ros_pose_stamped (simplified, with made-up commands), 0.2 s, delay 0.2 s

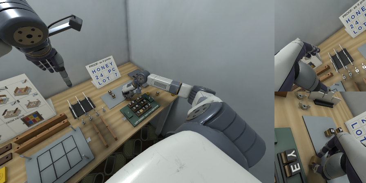R 532 -325 881, 0 0 -100, 73 68 0, 6, tips 15 31 124, 16 60 125, 6 44 73, -10 40 66, -21 39 59. L 519 -47 1245, 0 0 -100, -100 0 0, 96, tips 15 12 123, 21 -106 124, 4 -106 125, -13 -107 122, -28 -104 102. Camera 110 -52 1489, 51 -44 -74, -65 -76 0
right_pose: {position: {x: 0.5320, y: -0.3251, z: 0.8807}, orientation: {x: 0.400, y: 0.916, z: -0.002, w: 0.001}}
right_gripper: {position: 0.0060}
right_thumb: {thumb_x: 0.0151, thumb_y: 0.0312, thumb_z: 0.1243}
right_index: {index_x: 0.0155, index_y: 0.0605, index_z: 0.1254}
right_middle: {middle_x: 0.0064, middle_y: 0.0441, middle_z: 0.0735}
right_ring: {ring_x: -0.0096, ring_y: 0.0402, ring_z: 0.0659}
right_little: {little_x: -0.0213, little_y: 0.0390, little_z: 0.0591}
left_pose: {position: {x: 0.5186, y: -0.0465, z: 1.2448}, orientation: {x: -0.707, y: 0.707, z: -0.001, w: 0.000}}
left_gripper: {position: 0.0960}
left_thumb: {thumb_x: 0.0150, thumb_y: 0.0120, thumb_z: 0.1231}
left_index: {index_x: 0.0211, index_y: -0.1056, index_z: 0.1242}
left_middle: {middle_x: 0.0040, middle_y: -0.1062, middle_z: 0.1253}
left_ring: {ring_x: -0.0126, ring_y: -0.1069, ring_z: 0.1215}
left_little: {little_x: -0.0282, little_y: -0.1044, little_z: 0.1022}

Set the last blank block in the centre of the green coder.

right_pose: {position: {x: 0.5321, y: -0.3253, z: 0.9098}, orientation: {x: 0.400, y: 0.916, z: -0.002, w: 0.001}}
right_gripper: {position: 0.0000}
right_thumb: {thumb_x: 0.0160, thumb_y: 0.0453, thumb_z: 0.1197}
right_index: {index_x: 0.0179, index_y: 0.0470, index_z: 0.1212}
right_middle: {middle_x: 0.0064, middle_y: 0.0441, middle_z: 0.0692}
right_ring: {ring_x: -0.0096, ring_y: 0.0402, ring_z: 0.0612}
right_little: {little_x: -0.0203, little_y: 0.0400, little_z: 0.0548}
left_pose: {position: {x: 0.5184, y: -0.0465, z: 1.2448}, orientation: {x: -0.707, y: 0.707, z: -0.001, w: 0.000}}
